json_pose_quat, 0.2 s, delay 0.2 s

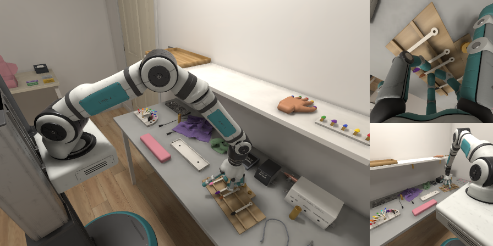R 537 -382 57, 0 1 -100, -26 -97 -1, 14, tips 0 -15 133, 112 -36 130, 9 12 133, -9 12 133, -112 -36 130. Base. Camera 17 -599 745, 58 59 -57, 73 -68 4
{"arm": {"position": [0.537, -0.382, 0.057], "rotation": [0.004, -0.992, 0.129, 0.000], "gripper": 0.014, "thumb": [0.000, -0.015, 0.133], "index": [0.112, -0.036, 0.130], "middle": [0.009, 0.012, 0.133], "ring": [-0.009, 0.012, 0.133], "little": [-0.112, -0.036, 0.130]}, "base": [0.000, 0.000, 0.000]}

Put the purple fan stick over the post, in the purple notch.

{"arm": {"position": [0.537, -0.385, 0.044], "rotation": [0.000, -0.991, 0.135, 0.000], "gripper": 0.015, "index": [0.113, -0.037, 0.129]}}
